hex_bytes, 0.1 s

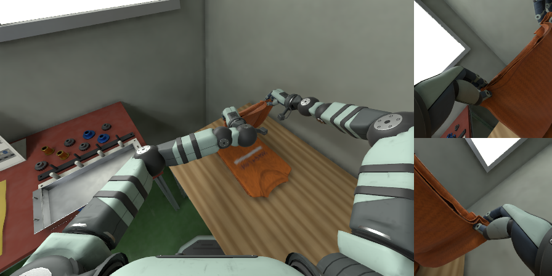R 292 478 587, -20 87 45, -36 -50 79, 0, tips 21 39 103, 18 52 107, 5 39 102, -11 39 102. L 98 467 465, -4 86 51, 26 50 -83, 3, tips 12 -32 103, 18 -48 106, 4 -48 106, -11 -43 103. Base. Head 0 52. Camera 765, 0 79 61, 100 0 0

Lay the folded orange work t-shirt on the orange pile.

8017B480F800800800FFF80080080080080080080080080080080080081585280D7F682780DFFF800800800800800800800800800800800800800800800800800
